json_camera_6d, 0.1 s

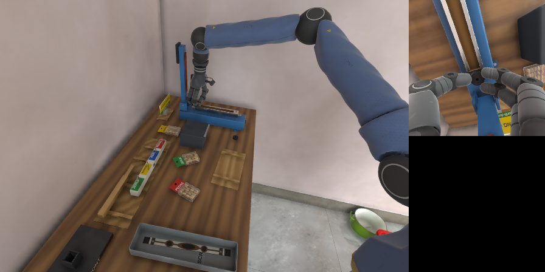R -34 -176 1159, -7 78 62, -54 50 -68, 16, tips 0 -21 159, 15 17 160, -15 17 160. Base. Camera 679, 7 -78 -62
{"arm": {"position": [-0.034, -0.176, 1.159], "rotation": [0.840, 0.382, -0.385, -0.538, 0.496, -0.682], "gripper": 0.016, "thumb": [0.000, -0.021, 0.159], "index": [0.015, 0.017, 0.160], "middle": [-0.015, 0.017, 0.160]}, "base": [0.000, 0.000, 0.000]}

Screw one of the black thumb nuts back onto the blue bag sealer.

{"arm": {"position": [-0.036, -0.171, 1.157], "rotation": [0.891, 0.333, -0.309, -0.448, 0.537, -0.715], "gripper": 0.015, "thumb": [0.000, -0.022, 0.159], "index": [0.015, 0.018, 0.160], "middle": [-0.015, 0.018, 0.160]}, "base": [0.000, 0.000, 0.000]}
